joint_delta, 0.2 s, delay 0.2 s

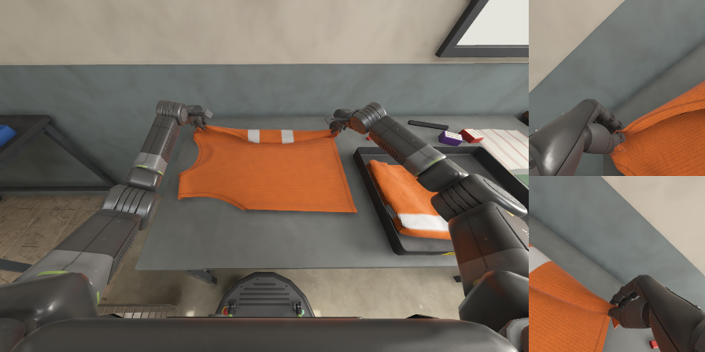R joints 65 40 -61 72 39 -48 37, 693 -290 81, 25 0 -97, 97 -1 25, 0, tips 18 44 124, 23 60 127, 4 56 126, -13 48 122, -27 49 110. L joints 55 18 -22 59 21 -55 10, 730 270 74, 24 0 -97, -97 0 -24, 0, tips 16 -42 124, 22 -56 127, 3 -54 126, -13 -47 121, -28 -49 110. Torso joints 278. Base. Head 0 50. Camera 96 0 560, 60 0 -80, 0 -100 0

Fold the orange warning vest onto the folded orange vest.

R482547498590473483553500t504544471i496468484m501484492r500500500l500500500 L443527511614490464530500t506455470i496533484m502514492r500499500l500500500 B500500500
